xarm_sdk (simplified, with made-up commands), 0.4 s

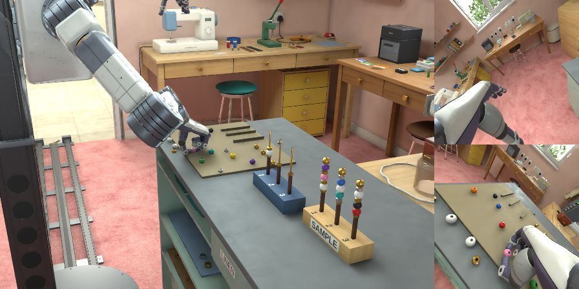R 405 -129 3, 0 0 -100, 96 28 0, 4, tips 18 33 106, 18 60 107, 7 44 66, -10 40 59, -21 40 54. L 500 375 385, 0 0 -100, -96 -29 0, 96, tips 15 12 123, 21 -106 124, 4 -106 125, -13 -107 122, -28 -104 102. Base. Camera -22 -1452 591, 33 87 -37, 93 -36 0
right.set_servo_cartesian([405.3, -128.6, 3.4, 179.9, 0.0, 106.4])
right.set_gripper_position(37)
right.move_thumb(18.0, 32.6, 106.2)
right.move_index(18.2, 59.7, 107.1)
right.move_middle(6.6, 43.8, 66.2)
right.move_ring(-10.1, 40.1, 58.8)
right.move_little(-21.3, 39.8, 53.6)
left.set_servo_cartesian([499.9, 374.9, 384.9, 179.9, -0.1, -73.3])
left.set_gripper_position(850)
left.move_thumb(15.0, 12.0, 123.1)
left.move_index(21.1, -105.7, 124.2)
left.move_middle(4.0, -106.2, 125.3)
left.move_ring(-12.6, -106.9, 121.5)
left.move_little(-28.2, -104.4, 102.2)
base.move(0.0, 0.0, 0.0)

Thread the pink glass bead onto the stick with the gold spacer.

right.set_servo_cartesian([409.0, -137.2, 41.3, 179.8, 0.0, 106.4])
right.set_gripper_position(8)
right.move_thumb(17.4, 34.2, 105.2)
right.move_index(19.2, 56.5, 106.1)
right.move_middle(6.6, 43.8, 65.2)
right.move_ring(-10.0, 41.3, 57.8)
right.move_little(-20.8, 40.4, 53.0)
left.set_servo_cartesian([500.1, 374.8, 384.9, 179.9, 0.0, -73.3])
base.move(0.0, 0.1, 0.0)
